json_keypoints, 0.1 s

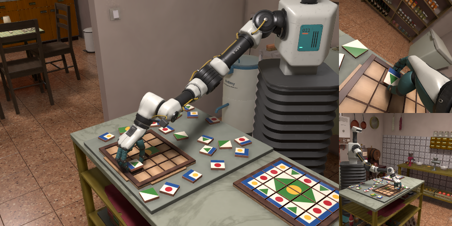R 480 -690 54, 0 0 -100, 63 -78 0, 46, tips 15 15 125, 24 76 125, 6 76 125, -10 43 56, -22 42 51. Base. Camera 1475 -466 751, -89 -8 -45, -7 100 -3
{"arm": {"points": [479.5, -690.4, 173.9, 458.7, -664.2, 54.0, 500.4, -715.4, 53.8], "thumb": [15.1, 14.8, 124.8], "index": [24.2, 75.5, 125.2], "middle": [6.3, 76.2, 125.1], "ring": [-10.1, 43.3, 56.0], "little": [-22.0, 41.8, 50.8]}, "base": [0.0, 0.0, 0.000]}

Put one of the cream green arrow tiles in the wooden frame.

{"arm": {"points": [481.2, -689.1, 170.4, 465.1, -668.5, 50.5, 497.6, -708.6, 50.4], "thumb": [16.4, 27.7, 123.5], "index": [23.3, 68.8, 124.2], "middle": [6.5, 71.1, 124.0], "ring": [-10.3, 43.1, 55.8], "little": [-21.6, 41.8, 50.7]}}
